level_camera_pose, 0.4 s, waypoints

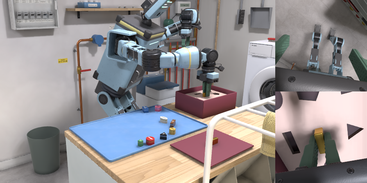R 369 449 1468, 0 100 0, 57 0 -82, 13. L 324 264 1936, 0 100 0, -39 0 -92, 110. Base. Camera 535, 0 29 96, 100 0 0
R592612617500600500557500418013 L581566734500600500461500408110 B500500500

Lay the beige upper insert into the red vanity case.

R592613617500600501557501418028
